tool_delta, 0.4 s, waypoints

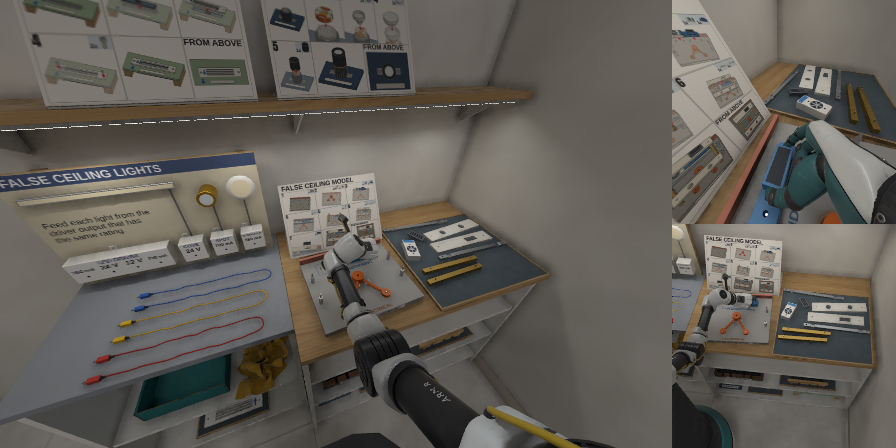R 98 605 645, -20 83 52, 93 0 37, 41, tips 16 8 124, 15 84 125, 6 45 63, -10 43 56, -22 41 51. Base. Camera 1469, 0 59 80, 100 -1 0

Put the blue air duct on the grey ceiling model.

R500500500499501499499t500499500i500501501r499500500l501500500 B500501500
